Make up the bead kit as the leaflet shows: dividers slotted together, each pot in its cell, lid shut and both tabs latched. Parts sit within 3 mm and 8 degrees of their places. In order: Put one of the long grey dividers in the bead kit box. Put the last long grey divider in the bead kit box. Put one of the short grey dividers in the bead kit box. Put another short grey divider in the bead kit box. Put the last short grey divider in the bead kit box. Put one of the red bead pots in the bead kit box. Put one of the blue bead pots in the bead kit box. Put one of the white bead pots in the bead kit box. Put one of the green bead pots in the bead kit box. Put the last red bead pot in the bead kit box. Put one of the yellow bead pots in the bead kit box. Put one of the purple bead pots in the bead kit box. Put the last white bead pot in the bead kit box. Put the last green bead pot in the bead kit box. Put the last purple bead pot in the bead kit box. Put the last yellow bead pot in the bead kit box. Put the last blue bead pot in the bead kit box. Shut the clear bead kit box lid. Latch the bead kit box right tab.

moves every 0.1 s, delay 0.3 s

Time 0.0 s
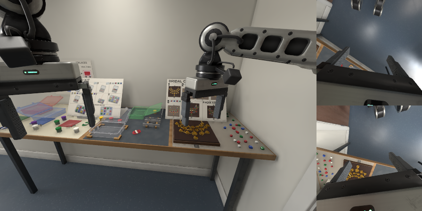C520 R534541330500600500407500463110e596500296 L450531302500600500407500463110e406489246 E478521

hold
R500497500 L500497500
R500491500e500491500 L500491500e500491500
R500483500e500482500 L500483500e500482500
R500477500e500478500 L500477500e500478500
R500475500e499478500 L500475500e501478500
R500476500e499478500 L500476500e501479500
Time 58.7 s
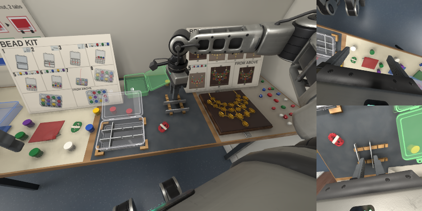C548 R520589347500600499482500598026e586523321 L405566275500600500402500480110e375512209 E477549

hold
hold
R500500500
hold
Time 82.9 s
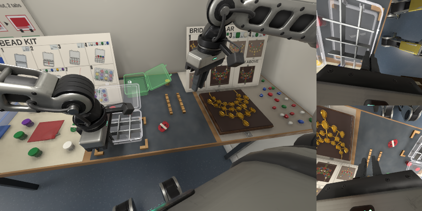C548 R535565330500600500418500443016e603518308 L459589291500600500516500401002e400503264 E477549

L464500495500492500500e479499472
L465499496501492500500e481501472
L465500495500491500500e482503471
L466500495500491501500e485504473
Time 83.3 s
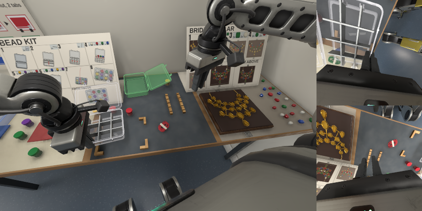C548 R535565330500600500418500443016e603518308 L444589289501600500528500404002e390503252 E477549

L472499497500493501500
L481499498500496500500
L490500499500498500500e494506491
hold
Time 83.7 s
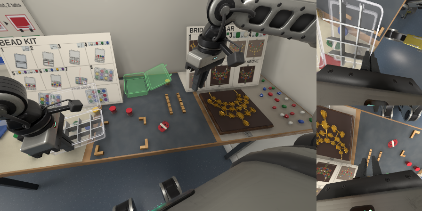C548 R535565330500600500418500443016e603518308 L431589287500600500539500408002e384505242 E477549

hold
hold
R484506500
R467512500500499500530 L500500500501500500500
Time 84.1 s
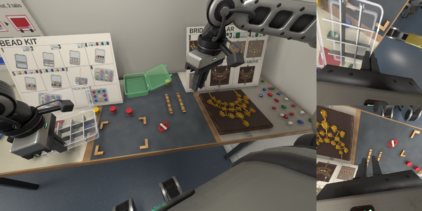C548 R535565330500600500418500443016e603518308 L427589287500600500542499409002e381507238 E477549

R457516501
R454517501e460495526
R452517500500499501500
R452517500
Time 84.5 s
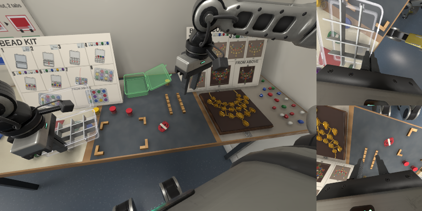C548 R523570330501600500418500442046e593517316 L427589287500600500542500409002e381507238 E477549

R452517500501499500500
R452518501501498500500
R452518501
R452517501500499501500
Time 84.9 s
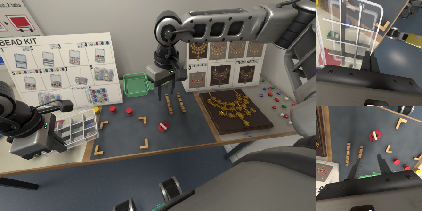C548 R504576330501600499419500442046e578517324 L427589287500600500542500409002e381507238 E477549

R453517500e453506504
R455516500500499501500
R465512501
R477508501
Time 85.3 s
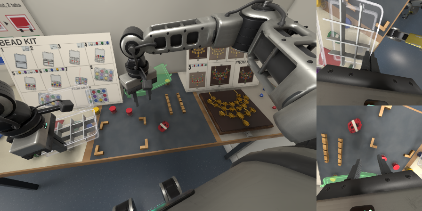C548 R483584330501600499420500440046e557520329 L427589287500600500542500409002e381507238 E477549

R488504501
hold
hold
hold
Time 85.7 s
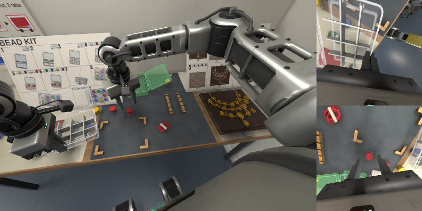C548 R470589330500600499421500439046e541523329 L427589287500600500542500409002e381507238 E477549

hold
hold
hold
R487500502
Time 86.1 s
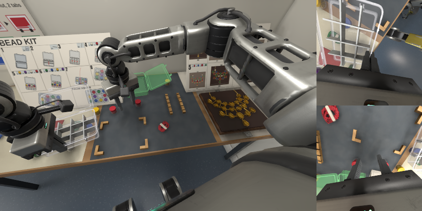C548 R469589331500600500421500439046e540523329 L427589287500600500542500409002e381507238 E477549

R473500505
R465500505501499500500
R464500505
R471499504
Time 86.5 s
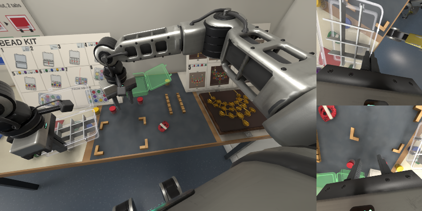C548 R463589332500600499421500439046e535524328 L427589287500600500542500409002e381507238 E477549

R481499503
R491500502
hold
hold
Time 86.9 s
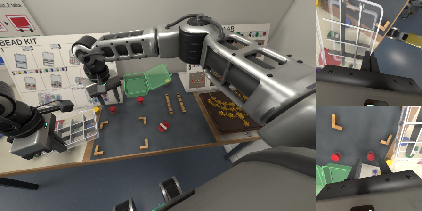C548 R452589333500600500421500439046e524525325 L427589287500600500542500409002e382507238 E477549

hold
hold
R500508503
R499516505
R499521503
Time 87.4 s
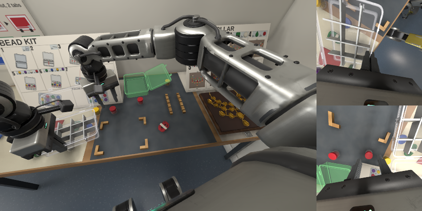C548 R450589334500600501421500439046e521525324 L427589287500600500542500409002e381507238 E477549

R500520501500501500500
R501514500
R500507500500500500500
hold
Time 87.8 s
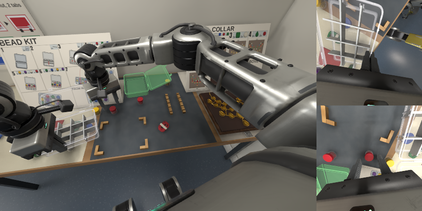C548 R450596335500600500421500439046e520528323 L427589287500600500542500409002e381507238 E477549

hold
R500500500500500500476
hold
hold
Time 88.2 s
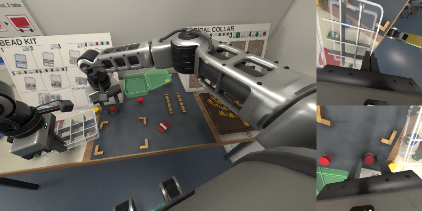C548 R450599335500600500421500439046e520531323 L427589287500600500542500409002e381507238 E477549

R500500500
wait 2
R500489500
R503480500
R516480501
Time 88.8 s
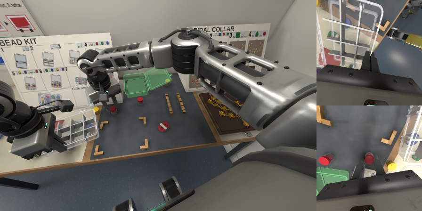C548 R450599335500600500421500439026e520531323 L427589287500600500542500409002e381507238 E477549

R531486502 L502499500
R541488502499501500500 L514499502500503500500
R546487502499502500500 L527499504500507501500
R548487502 L534500505500509501500
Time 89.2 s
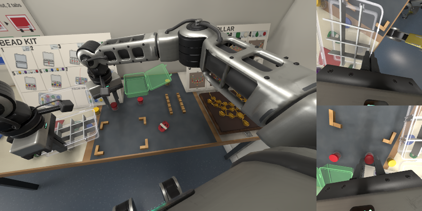C548 R455592335500600501421500439026e524527325 L427589287501600500542500409002e381507238 E477549

R548486503 L536500505501509500500
R548486502500501499500e547488500 L537500505501509499500e520495529
R548486502e548487496 L538499505500509499500
R549487503500501499500 L538499505500509500500
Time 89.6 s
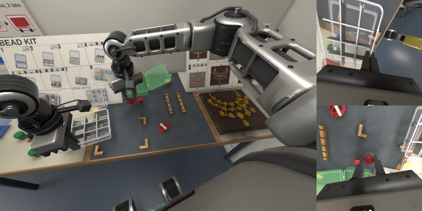C548 R478585336499600500420500441026e549522330 L441589289500600500531500405002e388505249 E477549

R548487503499501499500 L536501505501508500500
R546486502499501500500 L530506505503507498500
R544487502500501500500 L522511504505505497500
R534490502 L511514503507502496500
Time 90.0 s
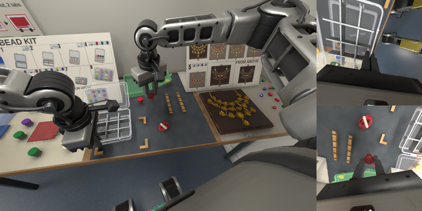C548 R496580337500600501419500442026e565518328 L455589290500600500519500402002e396504259 E477549

R523494501500501499500 L504514502506501497500
R511497501 L500513501504500498500
L500511500
R500500500 L497507497
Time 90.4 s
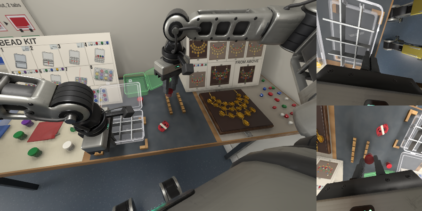C548 R513575338499600500418500443026e583518322 L463594292504600507513507401002e401507266 E477549

L496503495e498498498
L497502496498500501500
L499502499497500502500
L499504500494500503500
